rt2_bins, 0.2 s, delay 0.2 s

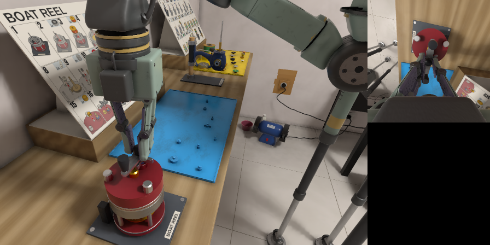R 677 239 163, 0 0 -100, 100 -8 0, 16. Camera 586 512 387, 5 -84 -55, -100 -6 1

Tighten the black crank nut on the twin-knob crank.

0 128 128 128 128 128 128 190
